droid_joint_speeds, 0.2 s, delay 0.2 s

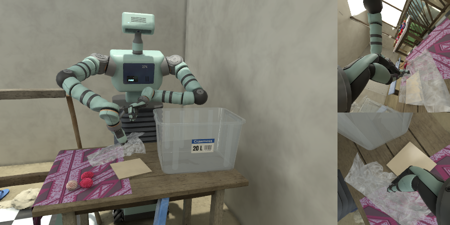R joints 83 48 -86 80 132 -81 51, 473 -132 702, -81 4 -59, 56 37 -75, 0, tips 12 36 106, 13 47 106, 5 37 54. L joints 68 31 -86 132 14 -93 88, 381 -70 779, 51 -17 -84, -47 76 -44, 0, tips 12 -37 103, 19 -43 106, 3 -41 105. Torso joints 143. Camera 1529 -192 1109, -93 26 -24, 26 97 2

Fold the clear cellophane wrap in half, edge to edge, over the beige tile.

[0.00, -0.01, 0.00, -0.01, 0.04, -0.03, -0.02, 1.00, 0.000, 0.000, 0.000, 0.000, 0.000, 0.000, 0.000, 0.000, 0.000, 0.00, 0.00, 0.00, 0.00, 0.00, 0.00, 0.00, 1.00, 0.000, 0.000, 0.000, 0.000, 0.000, 0.000, 0.000, 0.000, 0.000, 0.000]
